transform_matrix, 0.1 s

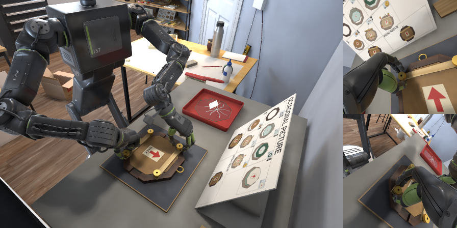R 453 -202 56, 0 0 -100, -36 93 0, 28, tips 15 25 125, 24 68 125, 6 68 125, -10 40 66, -21 39 59. L 574 -41 56, 0 -1 -100, -92 -39 1, 29, tips 15 -25 124, 24 -69 126, 7 -69 125, -10 -40 66, -22 -39 59. Base. Camera 879 -453 632, -50 59 -64, 74 67 4
right matrix: -0.934 -0.357 0.002 0.453 -0.357 0.934 -0.002 -0.202 -0.002 -0.003 -1.000 0.056; gripper: 0.028; thumb: 0.015 0.025 0.125; index: 0.024 0.068 0.125; middle: 0.006 0.068 0.125; ring: -0.010 0.040 0.066; little: -0.021 0.039 0.059
left matrix: 0.392 -0.920 -0.002 0.574 -0.920 -0.392 -0.011 -0.041 0.009 0.007 -1.000 0.056; gripper: 0.029; thumb: 0.015 -0.025 0.124; index: 0.024 -0.069 0.126; middle: 0.007 -0.069 0.125; ring: -0.010 -0.040 0.066; little: -0.022 -0.039 0.059
base: 0.000 0.000 0.000

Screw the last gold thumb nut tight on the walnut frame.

right matrix: -0.677 -0.736 -0.002 0.453 -0.736 0.677 -0.007 -0.203 0.007 -0.003 -1.000 0.055; thumb: 0.015 0.024 0.125; middle: 0.006 0.069 0.126; little: -0.021 0.039 0.060
left matrix: 0.744 -0.668 -0.002 0.574 -0.668 -0.744 0.002 -0.040 -0.003 0.000 -1.000 0.055; little: -0.021 -0.039 0.058
